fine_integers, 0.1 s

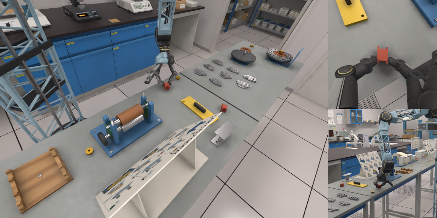R 600 244 39, 25 -55 -80, -90 -44 2, 21, tips 0 -24 175, 30 118 163, 0 21 178, -30 119 162. Camera 700 -562 626, -8 70 -71, 97 20 9
60035,24410,3863,22812,-14099,7486,2105,0,-2356,17529,3034,11802,16254,0,2079,17763,-3034,11864,16223

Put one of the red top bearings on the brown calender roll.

59817,23345,6643,23037,-13824,7565,624,0,-956,17029,3034,11002,16854,0,-221,16863,-3034,11064,16823
